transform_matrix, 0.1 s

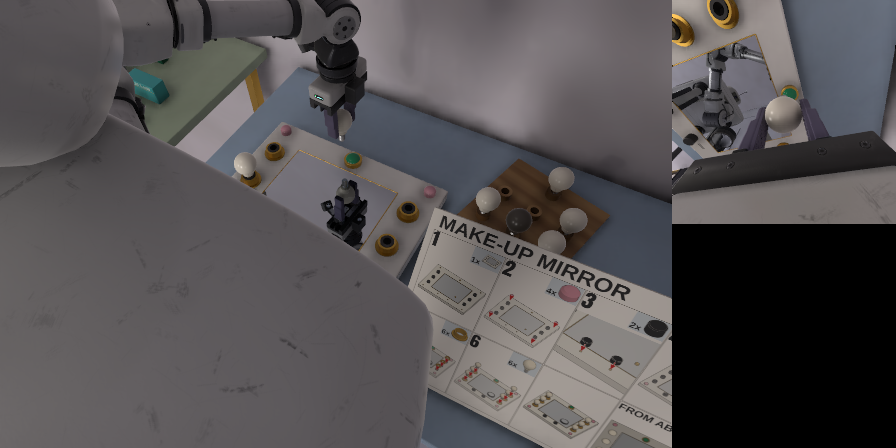R 707 160 144, 1 0 -100, 100 -7 1, 44. Base. Camera 164 -209 787, 44 33 -83, 53 -85 -6
matrix: 0.066 0.998 0.008 0.707 0.998 -0.066 0.001 0.160 0.002 0.008 -1.000 0.144; gripper: 0.044
base: 0.000 0.000 0.000

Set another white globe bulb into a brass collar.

matrix: -0.237 0.971 0.008 0.692 0.972 0.237 0.006 0.210 0.004 0.010 -1.000 0.138; gripper: 0.040
